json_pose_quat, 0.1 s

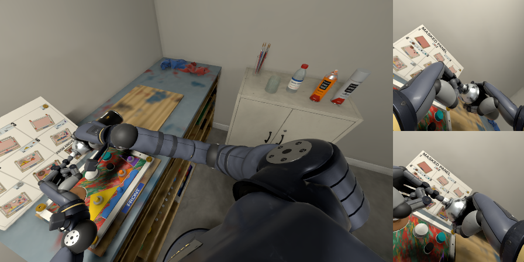R 591 54 1074, 45 29 -85, 73 42 53, 33, tips 11 23 122, 20 75 124, 4 67 124, -12 72 121, -28 102 103. L 542 109 1096, 76 -64 9, -61 -76 -24, 0, tips 21 -44 81, 17 -48 124, 6 -43 75, -10 -40 66, -22 -39 60. Base. Head -40 49. Camera 111 -50 1497, 50 -42 -75, -64 -77 0
{"right": {"position": [0.591, 0.054, 1.074], "rotation": [0.127, 0.477, 0.834, 0.247], "gripper": 0.033, "thumb": [0.011, 0.023, 0.122], "index": [0.020, 0.075, 0.124], "middle": [0.004, 0.067, 0.124], "ring": [-0.012, 0.072, 0.121], "little": [-0.028, 0.102, 0.103]}, "left": {"position": [0.542, 0.109, 1.096], "rotation": [0.165, 0.602, -0.306, 0.719], "gripper": 0.000, "thumb": [0.021, -0.044, 0.081], "index": [0.017, -0.048, 0.124], "middle": [0.006, -0.043, 0.075], "ring": [-0.010, -0.040, 0.066], "little": [-0.022, -0.039, 0.060]}, "base": [0.000, 0.000, 0.000], "head": [-0.700, 0.855]}

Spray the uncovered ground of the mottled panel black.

{"right": {"position": [0.576, 0.078, 1.078], "rotation": [0.130, 0.473, 0.836, 0.246], "gripper": 0.018, "thumb": [0.018, 0.049, 0.116], "index": [0.021, 0.060, 0.122], "middle": [0.004, 0.061, 0.122], "ring": [-0.012, 0.069, 0.121]}, "left": {"position": [0.535, 0.119, 1.096], "rotation": [0.169, 0.601, -0.311, 0.716], "thumb": [0.022, -0.044, 0.081], "index": [0.017, -0.043, 0.123], "middle": [0.006, -0.044, 0.075]}, "head": [-0.702, 0.855]}
